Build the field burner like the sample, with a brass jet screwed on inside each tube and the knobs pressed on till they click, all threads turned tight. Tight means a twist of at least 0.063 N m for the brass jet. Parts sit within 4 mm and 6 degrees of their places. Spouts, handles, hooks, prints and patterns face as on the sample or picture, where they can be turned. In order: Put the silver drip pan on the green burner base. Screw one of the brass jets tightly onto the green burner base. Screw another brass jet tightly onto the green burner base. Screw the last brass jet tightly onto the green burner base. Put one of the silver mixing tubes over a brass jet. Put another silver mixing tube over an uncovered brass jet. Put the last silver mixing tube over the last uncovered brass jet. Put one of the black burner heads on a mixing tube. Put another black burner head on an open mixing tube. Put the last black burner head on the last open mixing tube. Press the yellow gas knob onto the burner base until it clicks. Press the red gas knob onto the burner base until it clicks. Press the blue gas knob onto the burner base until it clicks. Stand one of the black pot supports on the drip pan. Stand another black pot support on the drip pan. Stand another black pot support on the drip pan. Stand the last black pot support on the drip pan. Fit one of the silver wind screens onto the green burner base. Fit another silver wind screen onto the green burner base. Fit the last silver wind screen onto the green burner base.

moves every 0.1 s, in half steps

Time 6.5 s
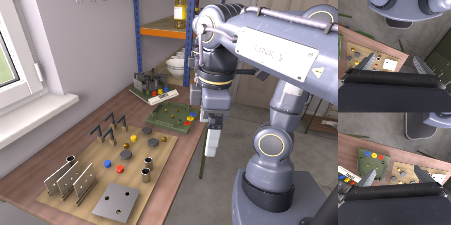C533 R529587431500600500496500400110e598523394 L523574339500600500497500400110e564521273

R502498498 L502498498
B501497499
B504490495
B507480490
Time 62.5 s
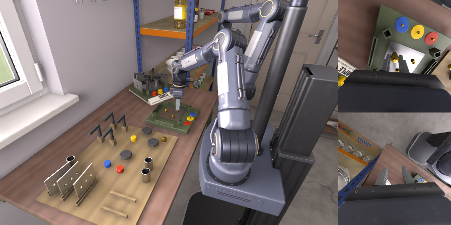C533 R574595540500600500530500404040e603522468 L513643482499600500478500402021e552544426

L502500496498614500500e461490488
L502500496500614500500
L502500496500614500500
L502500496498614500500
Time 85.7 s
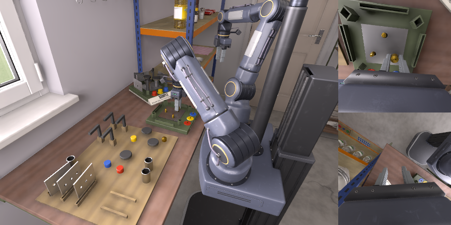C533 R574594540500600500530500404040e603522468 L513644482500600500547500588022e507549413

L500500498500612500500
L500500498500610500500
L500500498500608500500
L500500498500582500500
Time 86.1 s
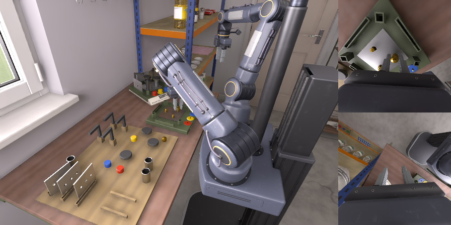C533 R574594540500600500530500404040e603522468 L513644482500600500596500529022e501554412

L500498498500548500500
L500498498500522500500
hold
hold
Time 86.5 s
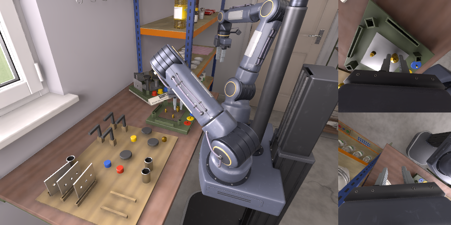C533 R574595540500600500530500404040e603522468 L513644482500600499599500514022e499555411

L500498498502494500510
L500498498502488500507
L500498498500470500500
L500498498500446500500
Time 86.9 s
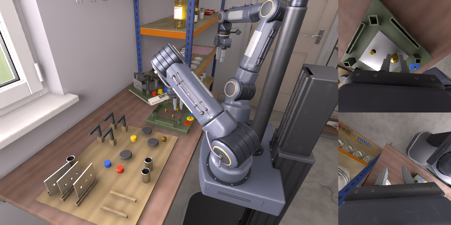C533 R574594540500600500530500404040e603522468 L513644482500600500596500528022e500555411

L500500498500418500500
L500500498500398500500
L500500498500386500500
L502500498500384500500
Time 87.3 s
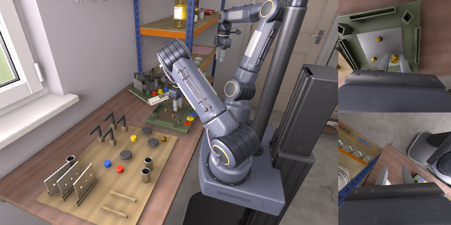C533 R574595540500600500530500404040e603522468 L513645482500600500551500586029e505551412

L504498498500386500500
L502496496500388500500
L500498498500388500500
L502498498500386500500
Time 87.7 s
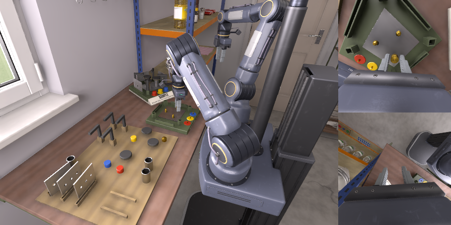C533 R574595540500600500530500404040e603522468 L513645482501600500471500596029e512547414

L502498498500386502500e547482512
L502498496500386500500
L502498498500388500500
L500498498500390500490
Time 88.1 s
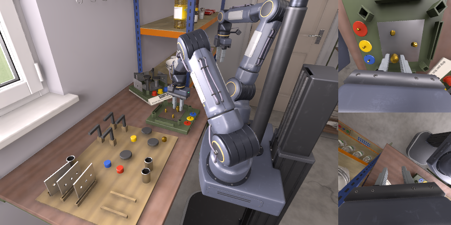C533 R574594540500600500530500404040e603522468 L513644482500600500410500543029e520543416

L502498498500408500500
L502498498500434500500
L502500498500462500500
hold
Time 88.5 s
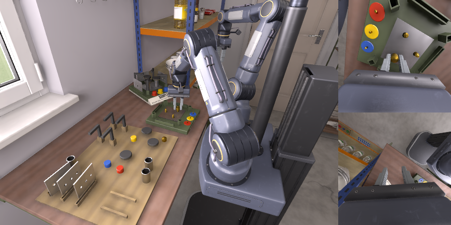C533 R574594540500600500530500404040e603522468 L513644482500600500400500503022e526542418

hold
hold
L500500498500500500496
hold
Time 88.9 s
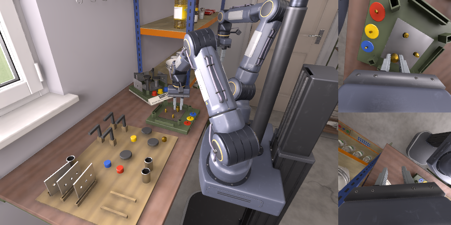C533 R574595540500600500530500404040e603522468 L513644482500600500400500503022e526542418

hold
L500500498500514500500
L500500498500534500500
L500500498500566500500
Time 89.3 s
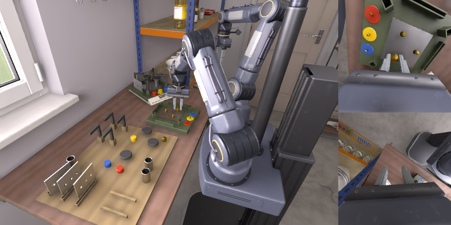C533 R574595540500600500530500404040e603522468 L513644482500600500402500519022e524542418

L500500498500594500500
L500500498500610500500
L500500498502612500500
L500500498502612500500
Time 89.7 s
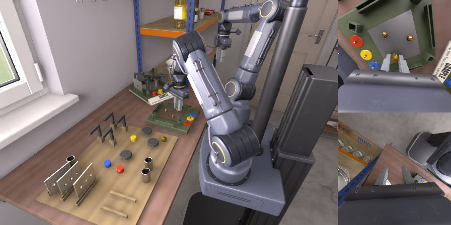C533 R574595540500600500530500404040e603522468 L513644482500600500445500584022e517545415

L500500498500608500500
L500500498500580500500
L500500498500548500500
L500500498500524500500
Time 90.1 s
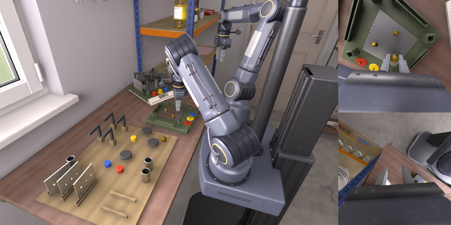C533 R574594540500600500530500404040e603522468 L513644482500600500493500600022e511547414

hold
hold
L502500498502496502510
L502500498502490502507
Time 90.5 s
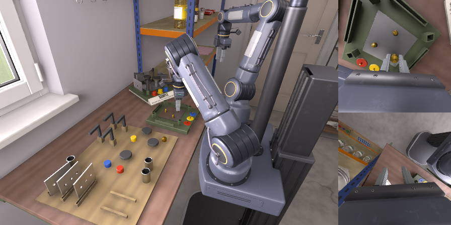C533 R574595540500600500530500404040e603522468 L513644482500600500492500600022e511547414

L502500498500478500500
L502500498500462498500
L502500498500432500500e528488509
L500498498500402500500
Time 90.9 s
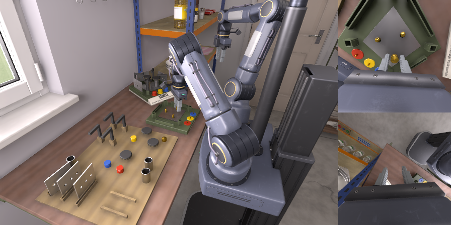C533 R574594540500600500530500404040e603522468 L513645482500600500456500590029e514546415

L502496498500388500500
L500498498500388500500
L502498498500386500500
L502498498500392500490
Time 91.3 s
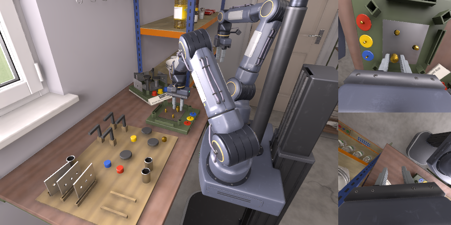C533 R574595540500600500530500404040e603522468 L513644482500600500404500527029e522543417

L502498498500416500500
L500498498500448500500
L500500496500476500500
hold
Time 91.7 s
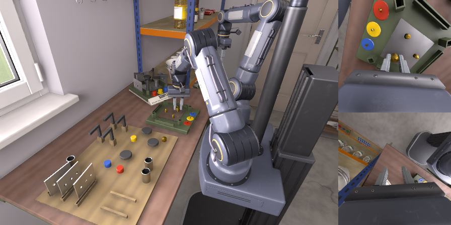C533 R574594540500600500530500404040e603522468 L513644482500600500400500494022e526542418

L500500498500500502494
hold
L500500498500500500500
hold
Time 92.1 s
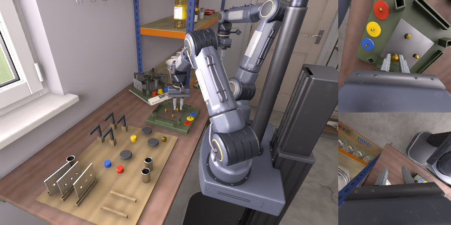C533 R574594540500600500530500404040e603522468 L513644482500600500400500494022e526542418

hold
L500500498500514500500
L500500498500532500500
L500500496500566500500
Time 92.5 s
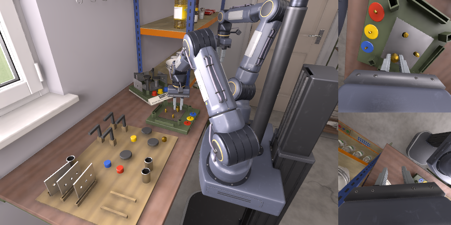C533 R574595540500600500530500404040e603522468 L513644482500600500401500511022e525542418

L500500496502596500500
L500498496500610500500
L500498498500612500500
L502498500500614500500
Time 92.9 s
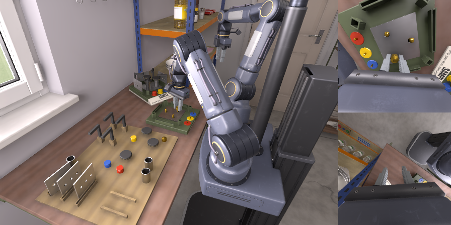C533 R574594540500600500530500404040e603522468 L513644482500600500437500578023e517544415

L502498498502608500500e472512493
L502498498502582500500
L500498498500552500500
L502498498500524500500
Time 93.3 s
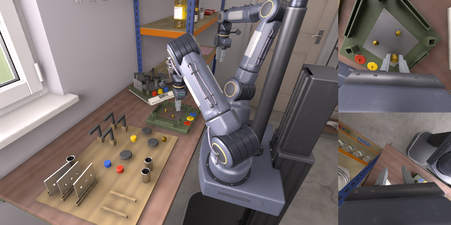C533 R574595540500600500530500404040e603522468 L513644482500600500484500599022e513546414

hold
hold
hold
hold
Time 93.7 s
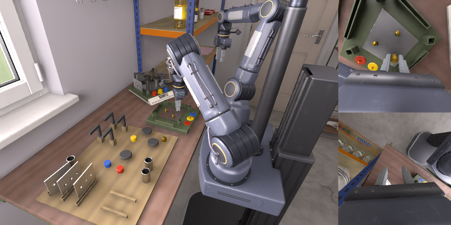C533 R574595540500600500530500404040e603522468 L513644482500600500485500599022e512546414

L502500498500498500510
L502500498500492500507
L502500498500482500500
L502500498500468500500
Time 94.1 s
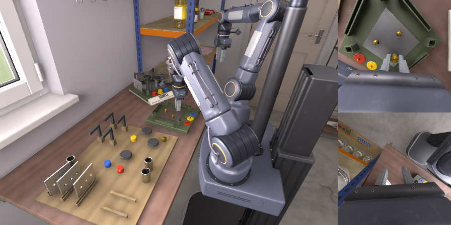C533 R574594540500600500530500404040e603522468 L513644482500600500476500597028e513546414

L502500498500440500500
L500498498500414500500
L500498498500400500500
L500498498500398502500
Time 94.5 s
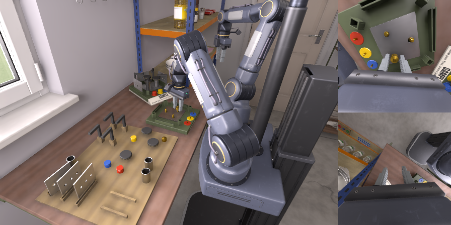C533 R574595540500600500530500404040e603522468 L513645482500600500423500564029e518544416

L502498498500396502500
L502498496500402500489
L500498496502428500500
L500498498502456500500
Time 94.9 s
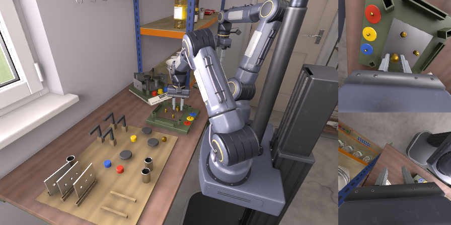C533 R574595540500600500530500404040e603522468 L513644482500600500400500509028e525542417

L502498498500480500500
hold
L500500498500498500493
hold
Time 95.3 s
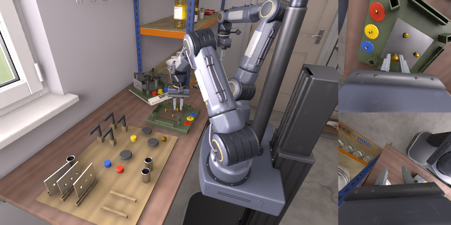C533 R574594540500600500530500404040e603522468 L513644482500600500400500503022e525542418

hold
hold
L500500498500514500500
L500500498500532500500
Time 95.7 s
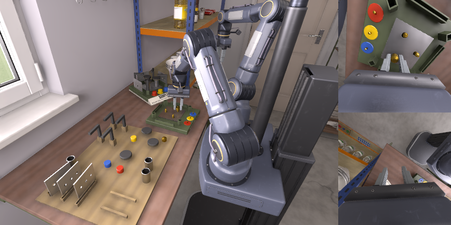C533 R574595540500600500530500404040e603522468 L513644482500600500400500509022e525542418

L500500498500566500500
L500500498500596500504
L500498498500610500500
L500498498500614500500
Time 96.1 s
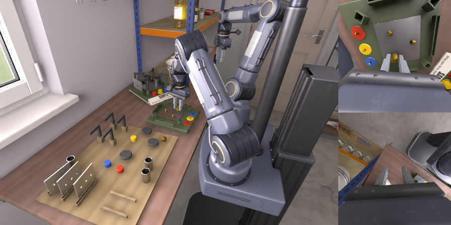C533 R574595540500600500530500404040e603522468 L513644482500600500429500570023e519544416

L500498498500616500500
L502498498502608500500
L502498498502580500500
L502500498500552500500
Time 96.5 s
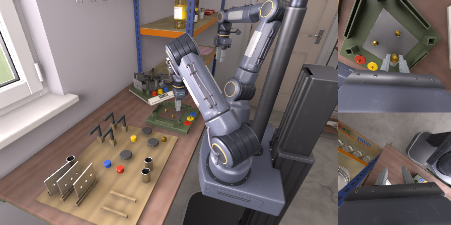C533 R574594540500600500530500404040e603522468 L513644482500600500487500599022e511547414

L502500498500524500500
hold
hold
L500500498500500500510
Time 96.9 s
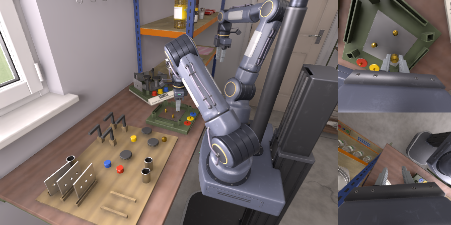C533 R574595540500600500530500404040e603522468 L513644482500600500494500600022e511547414

L500500498500500500507
hold
hold
hold
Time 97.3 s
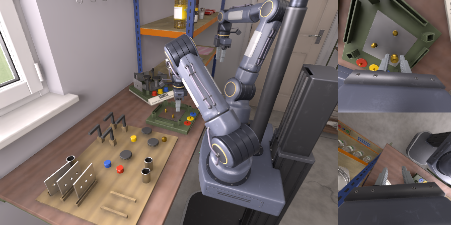C533 R574595540500600500530500404040e603522468 L513645482501600500494500600029e510547414

L502498498
L502498498500498502500
L502498498500484502500
L502498498500466500500
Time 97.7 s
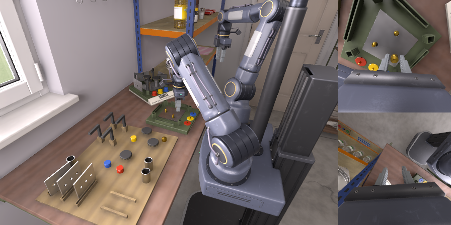C533 R574595540500600500530500404040e603522468 L513645482500600500486500599029e511547414

L502498498502434500500e526486505
L502498498502402500500
L502498498500388500500
L500498498500388500500
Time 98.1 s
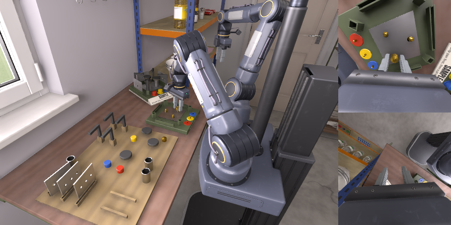C533 R574595540500600500530500404040e603522468 L513644482500600500426500567029e518544416

L500498498500386500500
L502498496500384500500
L502498498500384500500
L502498498500386500500
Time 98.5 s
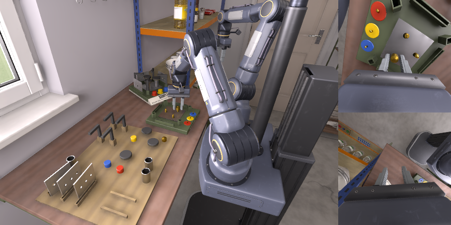C533 R574595540500600500530500404040e603522468 L513644482500600500401500489029e526542418

L502500498502388500500
L500500496502388500500
L500498496500388500500e547500516
L502498498500392500500
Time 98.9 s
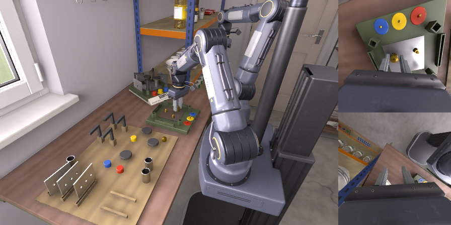C533 R574595540500600500530500404040e603522468 L513644482500600500440500420029e534541421

L502498498500416500500
L500496496500446500500
L500480496500472500500
L500464494500486500500
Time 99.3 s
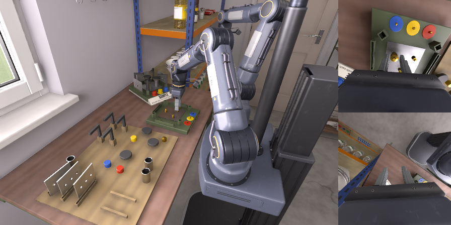C533 R574594540500600500530500404040e603522468 L513642482500600500473500404029e540541422

L495456480500484500500
L488458460500476500500
L481476433500470500500
L474494409500466500500
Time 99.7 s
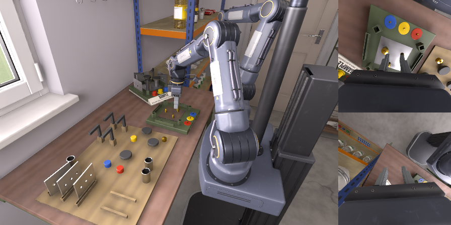C533 R574595540500600500530500404040e603522468 L510635472500600500491500400029e541535414

L467504395500464500500
L465506391500464500503
L467508391500464500500
L467508391500462500500
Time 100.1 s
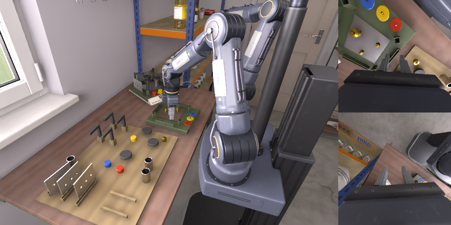C533 R574595540500600500530500404040e603522468 L503637449500600500518500402029e540528402

L467508393500462500500
L467508399498466500500e498484462
L474514415498470500500
L483520441498474500500
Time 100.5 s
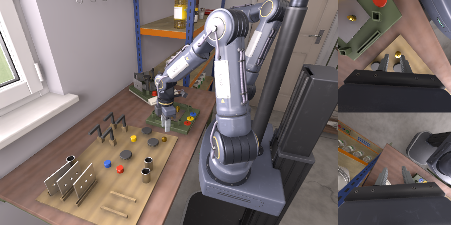C533 R574594540500600500530500404040e603522468 L497640430501600500542500409032e538525394

L490524466500482502500
L495524486500490502500
L500516496
hold
